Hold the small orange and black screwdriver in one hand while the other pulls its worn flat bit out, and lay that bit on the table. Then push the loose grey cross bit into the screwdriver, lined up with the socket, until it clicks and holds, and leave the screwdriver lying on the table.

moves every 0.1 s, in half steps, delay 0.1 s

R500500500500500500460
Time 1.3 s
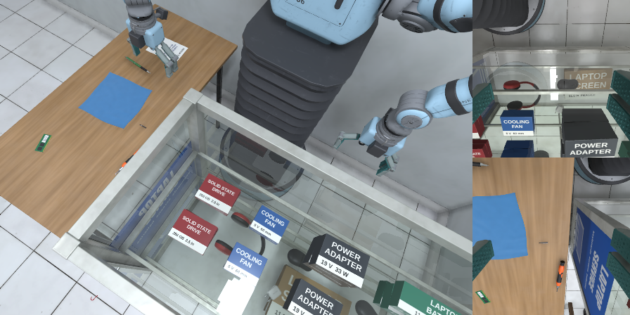C565 R449660398500600500586500449120e447556437 L596660326500600500586500449120e622548319

R504488501499502501460
R513468501496506504460
R520446502490510507460
R524434500485510511460
R518450501484508512477
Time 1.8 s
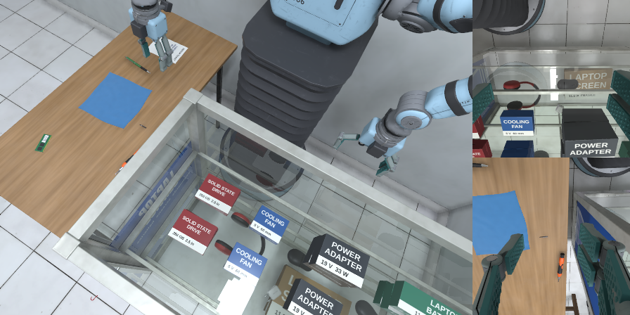C565 R451653398497600497584501446063e448557446 L596660325500600500586500449120e622548319

R506480503486508512500
R497514503491506510500
R492542503495502506500
R493558505496496504500e504618537
R497564506496494502500e511622535
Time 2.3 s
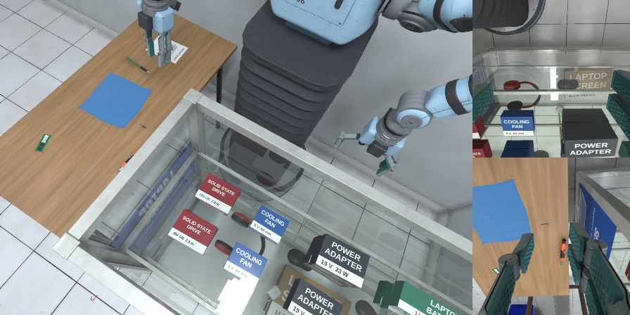C565 R452652399487598485581502442040e447575463 L596660326500600500586500449120e622548319

R499566507496496502500e524626530
R502566510497496503500e534624525
R492560500500498506500e549634515
R473554488502502507500
R455544469502504507500
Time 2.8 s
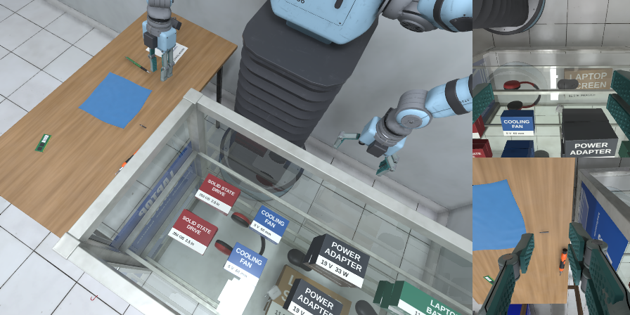C565 R451667400486597482584501445040e455608470 L596660326500600500586500449120e622548319

R447536449502504504500
R447526424501502501500
R455516401501500496500
R462506384498500493500
R465498373497500492500
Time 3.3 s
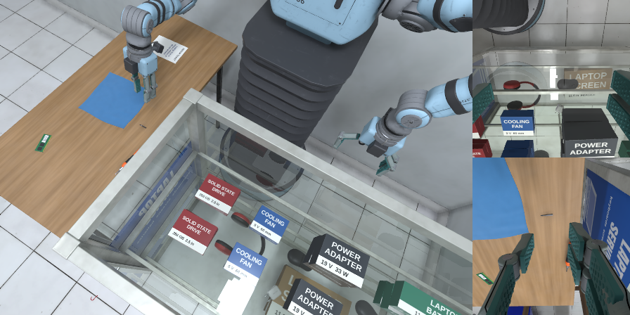C565 R438677382488598484583501444040e466638448 L596660326500600500586500449120e622548319

R465494376498502493500
R464492380501504493500
R466492395505506491500
R471492411508506494500
R480490433510504498500
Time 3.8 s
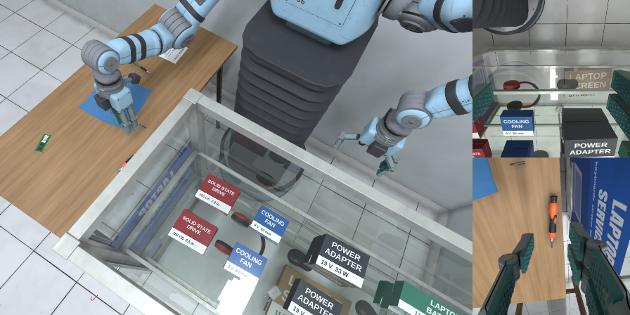C565 R430676354497599486581494441040e468635408 L596660325500600500586500449120e622548319

R487488455507502501500
R490488475504502501500
hold
R497498497
hold
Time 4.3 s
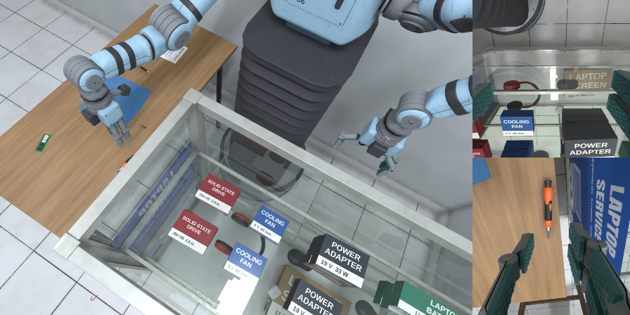C565 R426674344499600493579496439040e467622392 L596660325500600500586500449120e622548319

hold
hold
R500504500 L500504500
R500516500e501520501 L500516500e500518500
R500532500e500538500 L500534500e504534501
R500550500e500552500 L500550500e501550501
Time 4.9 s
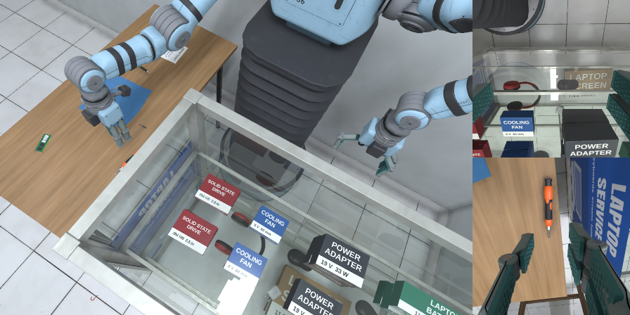C565 R426676344499600492579496439040e467623393 L596661325500600500586500449120e622549319

R500554500e500550500 L500554500e496552496
R500556500e501548501 L500554500e493552493
R500544500e500544500 L500544500e499544499
R500542500e500544500 L500542503e500544500
R500542500e500544500 L500542503e500544500
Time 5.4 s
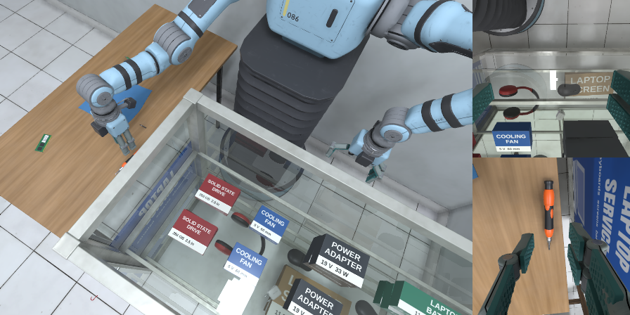C565 R426690344499600492579496439040e467635393 L596675325500600500586500449120e621563318

R500540500e500544500 L500540500e501542501
R500528500e499542501 L500530500e509534508
R499514501 L500516500
hold
hold
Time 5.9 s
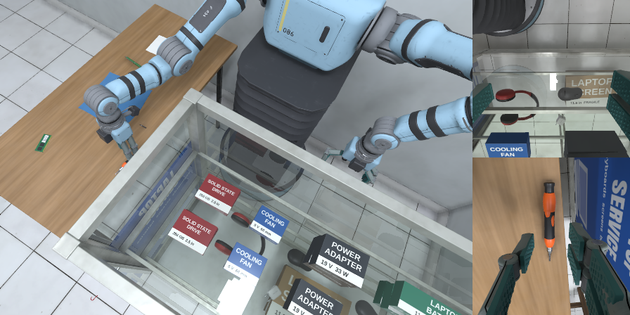C565 R426698344499600492579496439040e467646393 L596683326500600500586500450120e623572319

hold
hold
R495516493494500503500
R489530485490500505489
R486544482486500503500
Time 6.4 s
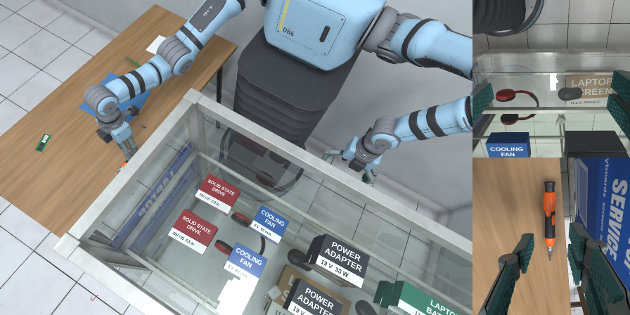C565 R426699343498600491579496439040e467645393 L596683326500600500586500449120e622572319

R485548481485500505500
R488546486
R495540493494500503500
R499534499
R499530499
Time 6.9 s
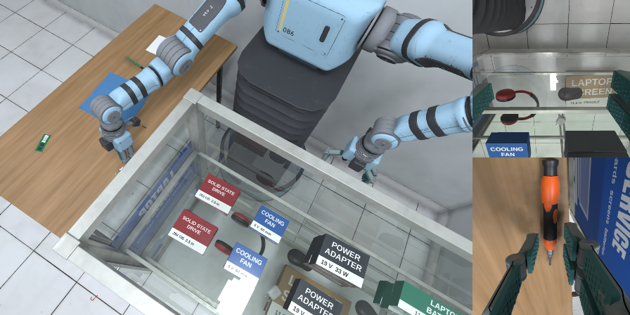C565 R423710340496598483580493440029e467645392 L596683326500600500586500449120e622572319

R499518499
hold
hold
R500500500500500500482
hold
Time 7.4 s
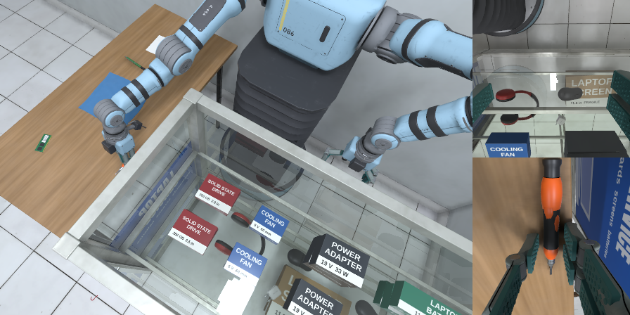C565 R423714340495598482580493440029e467643391 L596683326500600500586500449120e622572319

hold
hold
hold
R500500500500500500492
hold
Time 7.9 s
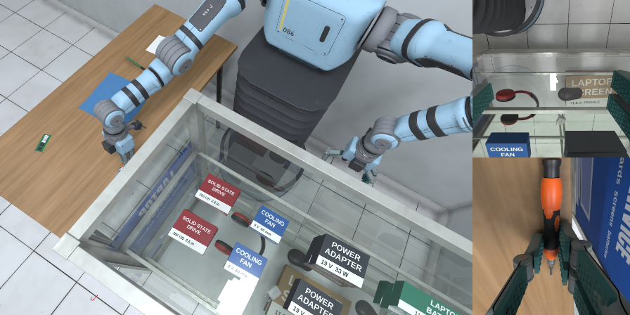C565 R423714340495598482580493440017e467643391 L596683326500600500586500449120e622572319

hold
L500498500
R500492500e502498504 L500490500e501492501
R499478501e502484504 L500478500e500478500
R499460501e502470504 L500462500e501462501
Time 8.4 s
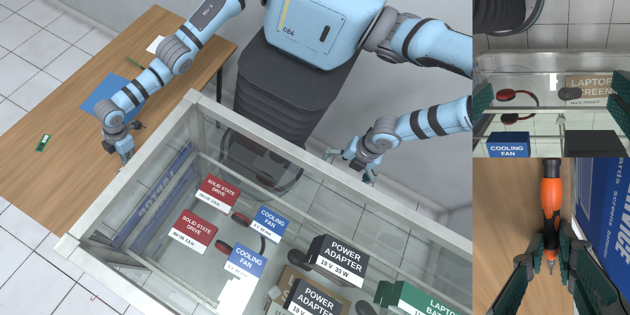C565 R423713339495598482580493440017e467643391 L596682326500600500586500449120e623571319

R501448501e502466507 L500448500e509452505
R503452503e502464504 L501452501e506454503
R501456501e501460501 L501456501e501458499
R500458500e500458500 L501460499e500458500
R500460500e500458500 L500460497e499460499
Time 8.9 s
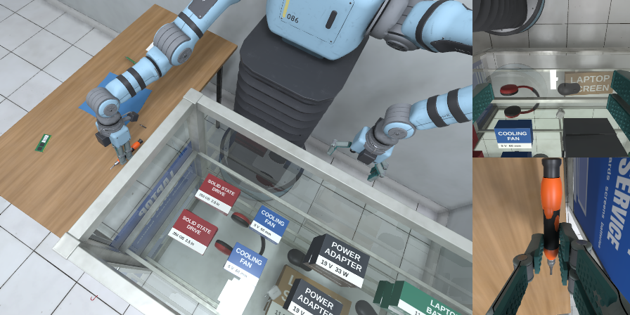C565 R423701340495598482580493440017e467635392 L596670326500600500586500449120e624560320

R500460500e500458500 L500462500e497460497
R500462500e500458500 L501462501e499460499
R500464500e500456497 L501464501e496464496
R501480501e500460497 L500478500e490476491
hold
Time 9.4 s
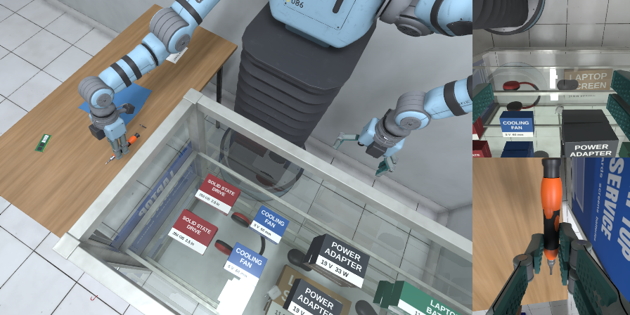C565 R423691340495598482580493440017e467623392 L596660326500600500586500450120e623550320

L500500500
hold
hold
hold
R503468494492500500500 L494490500502494507460
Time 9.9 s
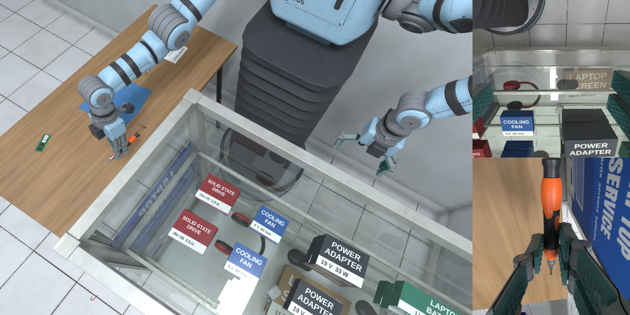C565 R423691340495598482580493440017e467620391 L596660325500600500586500449120e623549319

R507436487485498502500 L484480499503488514460
R511404483476494502500 L479472500505482524460
R515382478470492503500 L475470504508480529460
R517368475466492501500 L466468510513482533460
R520366472465490503500 L458466516514484538473
